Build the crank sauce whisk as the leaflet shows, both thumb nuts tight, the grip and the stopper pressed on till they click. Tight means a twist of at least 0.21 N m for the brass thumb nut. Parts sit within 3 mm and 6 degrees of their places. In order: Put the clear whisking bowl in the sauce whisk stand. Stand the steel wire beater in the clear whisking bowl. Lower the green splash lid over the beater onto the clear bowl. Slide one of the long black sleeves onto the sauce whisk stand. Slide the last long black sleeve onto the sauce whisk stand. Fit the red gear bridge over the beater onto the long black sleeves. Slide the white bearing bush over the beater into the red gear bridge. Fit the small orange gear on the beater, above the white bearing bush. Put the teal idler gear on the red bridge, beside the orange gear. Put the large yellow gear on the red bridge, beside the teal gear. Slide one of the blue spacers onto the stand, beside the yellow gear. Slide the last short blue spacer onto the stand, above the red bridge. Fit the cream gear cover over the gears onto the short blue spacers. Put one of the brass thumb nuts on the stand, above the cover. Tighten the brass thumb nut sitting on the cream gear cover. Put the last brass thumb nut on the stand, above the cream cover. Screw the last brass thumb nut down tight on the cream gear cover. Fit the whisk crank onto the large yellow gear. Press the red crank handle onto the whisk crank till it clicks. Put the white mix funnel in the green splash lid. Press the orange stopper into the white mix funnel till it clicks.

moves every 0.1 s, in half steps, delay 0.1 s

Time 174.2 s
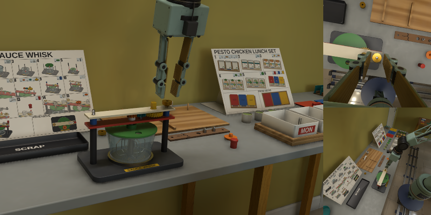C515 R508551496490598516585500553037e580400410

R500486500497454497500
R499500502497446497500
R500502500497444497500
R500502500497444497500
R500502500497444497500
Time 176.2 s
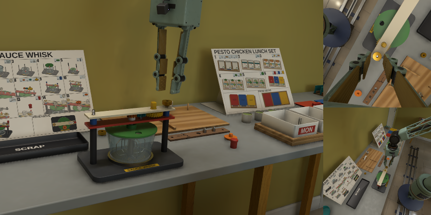C515 R508549496497600496417500556037e574404420

R500500500502444500500
R500500500504444499500
R500502502504444499500
R500502500504446499500
R500502502504446499500
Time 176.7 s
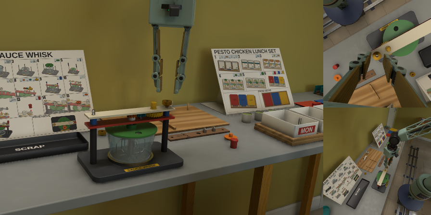C515 R508549496500600498400500508037e573404420

R500504500504448499500
R500510500502452501500
R500528500502464501500
R500542500502480501500
R498542500500492500500
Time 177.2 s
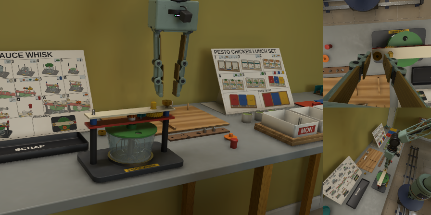C515 R508553496500600500405500468037e572404420

R500528500
R500514500
hold
hold
hold
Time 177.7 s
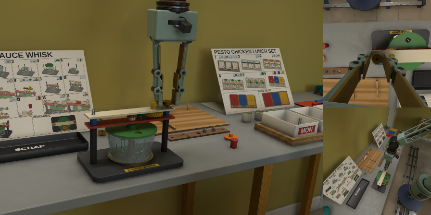C515 R508559496500600500406500466037e570405423

R500500500500500500463
hold
hold
hold
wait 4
R500498500500522500500
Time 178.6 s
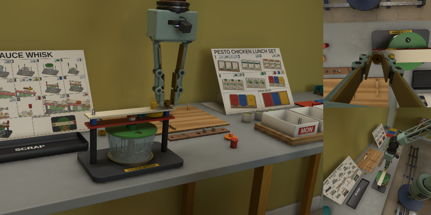C515 R508559496500600500406500466029e570405423

R500498500500546500500
R500498500500564500500
R500498500500574500500
R500498500500580500500
R500498500500580500500
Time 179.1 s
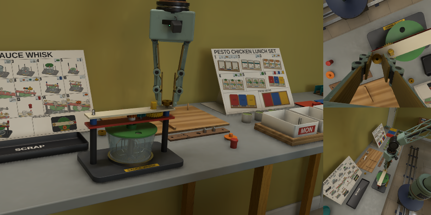C515 R508559496500600500400500507029e570405423

R500498500500578500500
R500498502502580500500
R500498502502580500500
R500498502500580500500
R500500502500580500500
